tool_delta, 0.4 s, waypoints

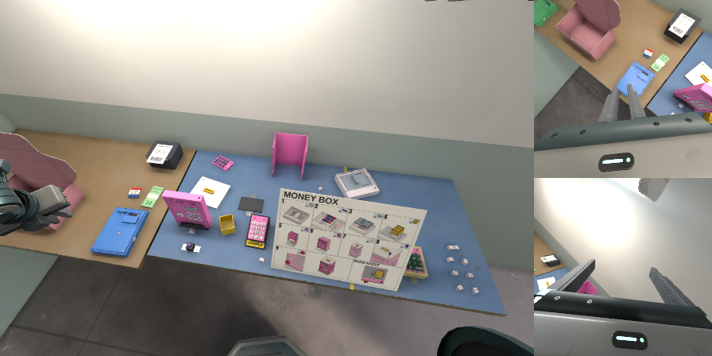R 307 83 468, -32 29 90, 87 -28 40, 128. L -548 565 329, -30 87 40, 80 0 60, 20. Base. Camera 856, 0 78 63, 100 0 0

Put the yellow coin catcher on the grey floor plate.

R500500500 L500500500500500500500 B481523617
